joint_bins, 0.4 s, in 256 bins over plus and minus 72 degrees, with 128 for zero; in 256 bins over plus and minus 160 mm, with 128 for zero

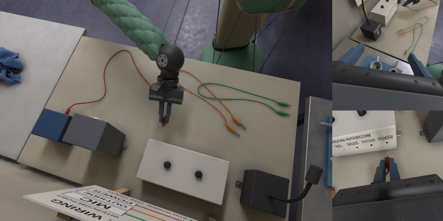R joints 76 92 -81 129 -136 60 67, 664 -550 898, 71 -19 -68, -26 -96 -1, 11. L joints 58 24 -26 104 91 -90 143, 780 39 1097, 6 -82 -57, -98 6 -20, 110. Torso joints 536. Camera 849 -512 1529, -32 -4 -95, 7 99 -7

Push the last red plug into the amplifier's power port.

126 122 128 122 123 131 135 1 128 128 128 128 128 128 128 255 128
